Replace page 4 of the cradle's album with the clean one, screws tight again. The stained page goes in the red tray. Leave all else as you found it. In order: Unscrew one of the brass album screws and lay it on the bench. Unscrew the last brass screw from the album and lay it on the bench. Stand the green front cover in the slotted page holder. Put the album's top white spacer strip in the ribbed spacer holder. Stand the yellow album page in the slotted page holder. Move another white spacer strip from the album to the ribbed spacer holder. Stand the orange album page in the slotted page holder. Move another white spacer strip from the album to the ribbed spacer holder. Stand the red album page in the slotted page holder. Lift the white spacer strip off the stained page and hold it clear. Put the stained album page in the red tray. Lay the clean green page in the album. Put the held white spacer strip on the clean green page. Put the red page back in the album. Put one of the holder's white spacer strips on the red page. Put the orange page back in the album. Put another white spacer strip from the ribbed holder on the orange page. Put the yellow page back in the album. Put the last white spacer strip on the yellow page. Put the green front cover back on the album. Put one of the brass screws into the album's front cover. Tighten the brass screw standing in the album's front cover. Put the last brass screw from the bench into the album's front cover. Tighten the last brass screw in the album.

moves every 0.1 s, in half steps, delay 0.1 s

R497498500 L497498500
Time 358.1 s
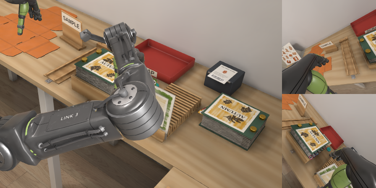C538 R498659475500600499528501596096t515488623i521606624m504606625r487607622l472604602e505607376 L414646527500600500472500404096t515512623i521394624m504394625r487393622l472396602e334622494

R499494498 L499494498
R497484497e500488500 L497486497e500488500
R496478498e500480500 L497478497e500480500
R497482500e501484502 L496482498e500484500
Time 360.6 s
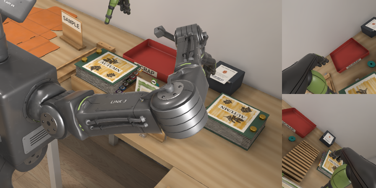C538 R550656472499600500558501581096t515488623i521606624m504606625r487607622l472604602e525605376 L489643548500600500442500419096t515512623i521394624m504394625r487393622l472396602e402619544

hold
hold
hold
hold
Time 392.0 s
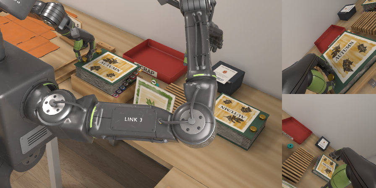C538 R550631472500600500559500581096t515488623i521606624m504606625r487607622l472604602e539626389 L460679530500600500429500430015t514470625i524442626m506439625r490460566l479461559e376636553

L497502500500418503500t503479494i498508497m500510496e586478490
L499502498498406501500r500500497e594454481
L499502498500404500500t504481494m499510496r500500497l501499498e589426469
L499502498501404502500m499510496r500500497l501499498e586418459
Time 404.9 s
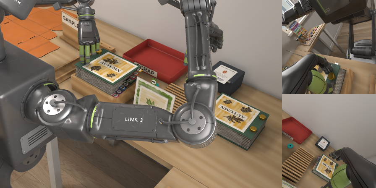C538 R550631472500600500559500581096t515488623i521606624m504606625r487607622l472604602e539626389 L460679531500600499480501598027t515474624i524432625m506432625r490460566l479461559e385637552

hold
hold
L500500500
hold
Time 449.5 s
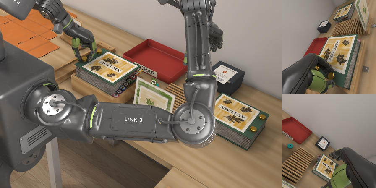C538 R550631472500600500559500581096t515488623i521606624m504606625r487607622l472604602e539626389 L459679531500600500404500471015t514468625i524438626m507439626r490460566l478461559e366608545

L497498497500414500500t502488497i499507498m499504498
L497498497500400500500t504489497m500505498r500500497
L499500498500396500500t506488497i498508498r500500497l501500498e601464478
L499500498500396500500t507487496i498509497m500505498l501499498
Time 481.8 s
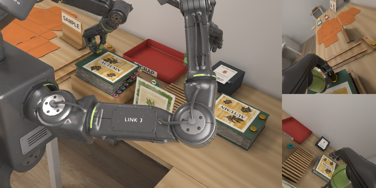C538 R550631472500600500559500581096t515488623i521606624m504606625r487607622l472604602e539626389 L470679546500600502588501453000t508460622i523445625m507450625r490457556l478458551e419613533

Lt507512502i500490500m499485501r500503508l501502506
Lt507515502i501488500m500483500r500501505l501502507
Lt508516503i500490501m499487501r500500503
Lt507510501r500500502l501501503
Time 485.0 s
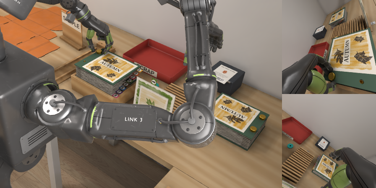C538 R550631472500600500559500581096t515488623i521606624m504606625r487607622l472604602e539626389 L472679547500600500400500502028t515475624i524432625m506432625r490459566l478461559e372622550

L497498500t500495500i500504500m500505500
L497500500
Li500505500m500505500
L497500500t500496500i500505500m500505500
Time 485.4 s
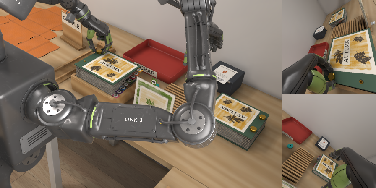C538 R550631472500600500559500581096t515488623i521606624m504606625r487607622l472604602e539626389 L472679547500600500400500502019t515470624i524437625m506437625r490459566l478461559e372622550

Lt500496500i500505500m500505500
Li500503500m500505500
L496502498t500499500i499501500m500501500
Lt501486496i498507498m500506497r500500499l501500499
Lt503473489i497514495m500512494r500500497l501500497
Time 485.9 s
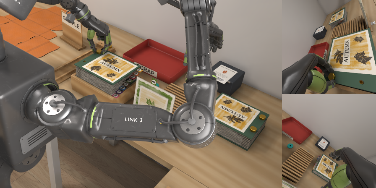C538 R550631472500600500559500581096t515488623i521606624m504606625r487607622l472604602e539626389 L472679547500600500400500502014t515468624i524439626m506441625r490459565l479461559e372622551

L496502501500494500500t505464483i497519492m499517491
L497502500500486500500t505466483r500500497
L497500500500476500500t505466484i497520492m499517491r500500497l501500498
L497500500498468501500l501499498
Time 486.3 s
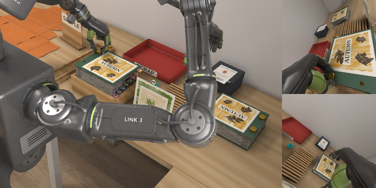C538 R550631472500600500559500581096t515488623i521606624m504606625r487607622l472604602e539626389 L472679547500600500401500489010t514466624i526439625m506442625r490460561l479460556e372621550

L497500497498464501500r500500497l500500498
L497500497501464502500l500500498
L497500497501464502500t507467484r500499497l500500498
L497500497500464500500
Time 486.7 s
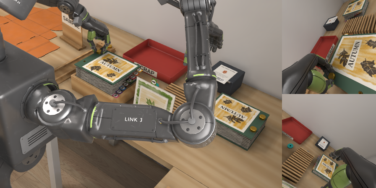C538 R550631472500600500559500581096t515488623i521606624m504606625r487607622l472604602e539626389 L472679547500600500406500466010t511466623i526441625m508441625r490459559l479460553e374616549

L496500498500462500500t511467484i494517493m497518490r500499498l500499498
L496502498500462500500
L497502500498462501500t514467484r500499498
L498500501498466501500i495518492m504512494l500499499e523484494
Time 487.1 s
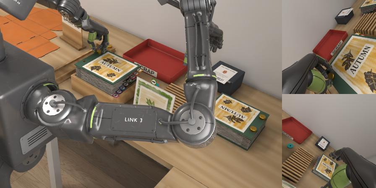C538 R550631472500600500559500581096t515488623i521606624m504606625r487607622l472604602e539626389 L472679546500600500420500440006t508464623i525441625m501446623r490458557l478459552e377614548

L497500503500478500500
hold
L499500496498498501500t513468484i497523490r499499500
hold
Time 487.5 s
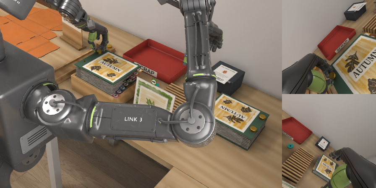C538 R550631472500600500559500581096t515488623i521606624m504606625r487607622l472604602e539626389 L471679548501600500425501434008t513464623i524438626m507446624r490458556l478458551e379612547

hold
L504500489t508475489i493518493m500499500
Lt503491497i495506498m500498501
L505498491498504501500t500501500i499498500m500496502
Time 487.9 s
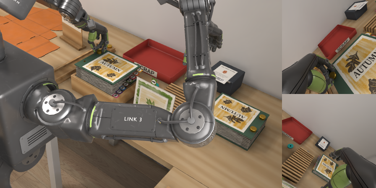C538 R550631472500600500559500581096t515488623i521606624m504606625r487607622l472604602e539626389 L471679547500600500425500434004t513464623i527438626m506454619r490457556l478458551e379612547

L505498491498506501500t501504500i500497500m501494502
L504500492500508500500t501505500i500495500m501492502
L504500492t502510501i499492500m502479505r501502503l500501504
Lt502508501i498492500m501474507r500501503l500501503
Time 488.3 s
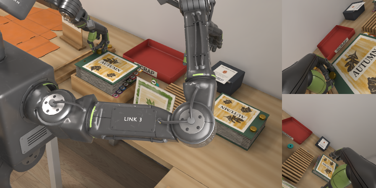C538 R550631472500600500559500581096t515488623i521606624m504606625r487607622l472604602e539626389 L471679547500600501423500436018t514472624i527432626m506447619r490458558l478459553e378612547

L505500493497504500500t501504501i498493500m501471508r500502506l501502506
Li497501500m500480505r500500504l501501503
L499498498i498503500m499500501r500500503l500500503
Lt501493500i499505500r500501504l500501503
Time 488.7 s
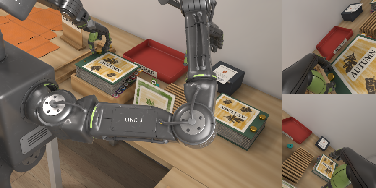C538 R551631472500600500559500581096t515488623i521606624m504606625r487607622l472604602e539626389 L472679546500600500422500437032t514474624i524430625m506425626r490459562l478460557e379612547

L497498500502498499500t501494500i500505500m500505500r500501504
Li500505500m500506499
L499498498500498500500t500497500i500505500m500506500l501500501
L499498498500496500500t500497500i500505500m500506500
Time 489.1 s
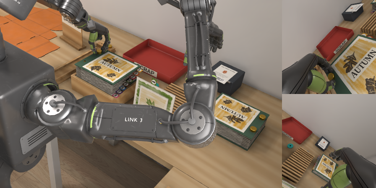C538 R550631472500600500559500581096t515488623i521606624m504606625r487607622l472604602e539626389 L472679546500600500423500436020t515469624i524436625m506432625r490460566l478461559e379612547

Lt500496500i500505500m500505500
L497500500500494500500t500501500i500506500m500506500
L497500500500482500500i500500499m500506500
L497500500500466500500t501498499i500502499m500501499
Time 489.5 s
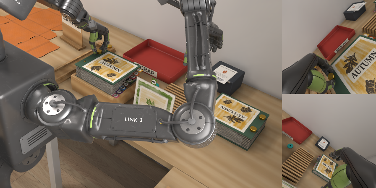C538 R550631472500600500559500581096t515488623i521606624m504606625r487607622l472604602e539626389 L472679546500600500428500431016t514469625i524439626m506438626r490460566l479461560e381612547

L499500498500440500500t501491498i499504499m500501499r500500499l500500499e551480486
L499500498500416500500t501487497i499507499m500504498r500500497l500500497
L499500498500404500500t502486496i498509497m500507497l501500497e588482471
L497500500500402500500i498508497r500500497
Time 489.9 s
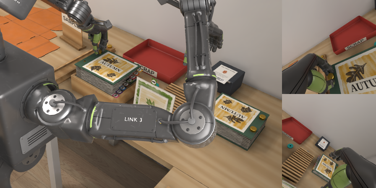C538 R550631472500600500559500581096t515488623i521606624m504606625r487607622l472604602e539626389 L472679546500600500475500403013t512467624i524441626m506437626r490460564l479461557e395608543

L498500501500402500500t506487497r500500497l501499497
L496500501498402501500i499505499m499509497e581508469
L494500500498404501500i499504499m499509496r500500497
L493500498498402501500t502488496i499503499m499510496r500500497l500500498
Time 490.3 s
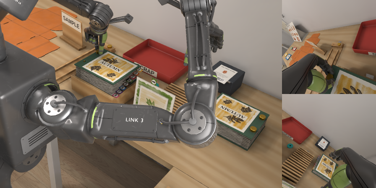C538 R551631472500600500559500581096t515488623i521606624m504606625r487607622l472604602e539626389 L473679547500600500545500411011t516465624i524444625m506436626r490460561l479460555e411609536

L493500498498402501500
L492500496498410501500t500489496r500499497l500500498e553524473
L493500495500444500500e533510480
L495500494500478500500e514504491
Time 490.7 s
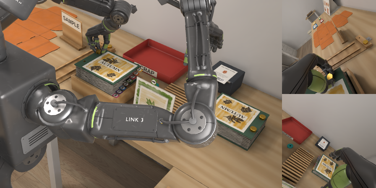C538 R550631472500600500559500581096t515488623i521606624m504606625r487607622l472604602e539626389 L472679547500600501588501453012t515466624i524442625m506437625r490459557l479460552e421614532

L496500495m500508497r500499499l500499499e506504498
Le502502499
hold
Li499506498m499508497r499499499l500499499
Lt501491498i499504499m499506498
L495500497499504498500t500497499i499501499m500502499r500499500l501500500
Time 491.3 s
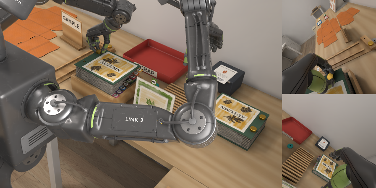C538 R550631472500600500559500581096t515488623i521606624m504606625r487607622l472604602e539626389 L472679547499600501589501454013t515466624i525442625m506437625r490458556l478459551e421614532

L493500495499508498500t500501500i500499500m501499500r501501501l500501501
L493500495497520500500t500503500i500497500m501497500
L496500498497538500500t499505500i500496500m500494500
L497500500499568498500t499507500i499493500r500501502l501501502
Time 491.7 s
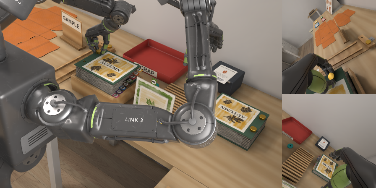C538 R550631472500600500559500581096t515488623i521606624m504606625r487607622l472604602e539626389 L472679546499600500581501441019t516469624i525437626m507434625r491459557l478460552e419612533

L497498500500592497500t499507500i499493500m499498500r499501506l501501505e452468517
L496498501502602499500t499506500
L496500501500604500500i499497500
L497498500500604500500t500500499i499500500r500500502l500500502e419488531
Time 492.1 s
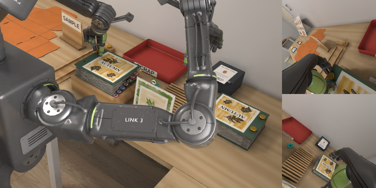C538 R550631472500600500559500581096t515488623i521606624m504606625r487607622l472604602e539626389 L472679546500600500512500401031t515476624i523430626m506432625r490460563l479461557e406607538

L497498500500602500500t500499500i500501500r500500502l500500502
L496498501500604500500r500500503l500500503e409508532
L496500501499604498500t501494499i500503499m500503499r500500501l500500501
L496498501499602498500t501490498i500505499m500505498r500499498l500500498e413526526
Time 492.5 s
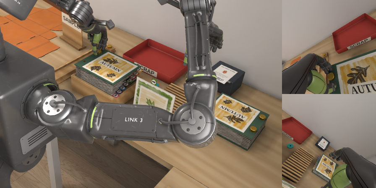C538 R550631472500600500559500581096t515488623i521606624m504606625r487607622l472604602e539626389 L472679546500600500448500415028t515475624i523432625m506433625r490460565l479461559e387608545

L497498500502598499500t500500501i500501500m500499500r500500501l500500501
L498498501502590499500t499503501
L497498503499578498500m500497501r500500502l500500502
L497498503499574498500t500503500i500499500
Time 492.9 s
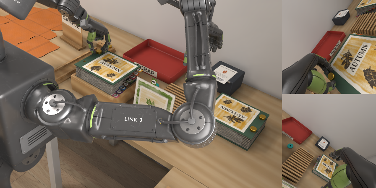C538 R550631472500600500559500581096t515488623i521606624m504606625r487607622l472604602e539626389 L471679546500600500406500465026t515473624i523433625m506432625r490460566l478461560e374615548

L500498503499574498500l501500500
L500498503502574499500e499566517
L498498501502578499500e513586518
L497500503500586500500
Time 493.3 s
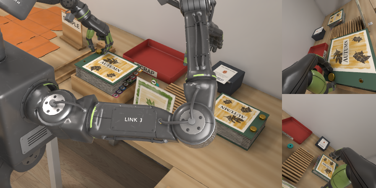C538 R550631472500600500559500581096t515488623i521606624m504606625r487607622l472604602e539626389 L472679547500600500402500519028t515475624i523432625m506432625r490460566l479461560e373629552

L497498503500594500500t500499500
L500498500502600499500
L502498499502602499500
L500498497502604499500
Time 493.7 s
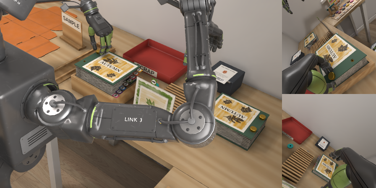C538 R550631472500600500559500581096t515488623i521606624m504606625r487607622l472604602e539626389 L472679547500600499447501585027t515474624i523432625m506432625r490460566l479461560e388638552

L499498498502594499500e597498476
L499498498501558502500
hold
hold
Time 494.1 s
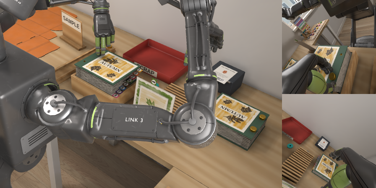C538 R551631472500600500559500581096t515488623i521606624m504606625r487607622l472604602e539626389 L472679547500600499479501598027t515474624i523432625m506432625r490460566l479461560e401638548

L496498501502500499500
hold
hold
hold
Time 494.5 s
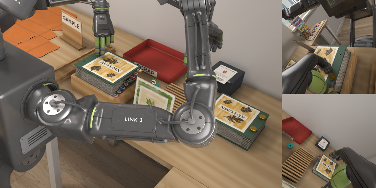C538 R550631472500600500559500581096t515488623i521606624m504606625r487607622l472604602e539626389 L472679547500600500480500598027t515474624i523432625m506432625r490460566l479461560e401637548

hold
L497498500500498500500t500496500i500504500m500504500
L494498500500496500500
Lt500496500i500504500m500504500
L497498500500496500500t500496500i500504500m500504500
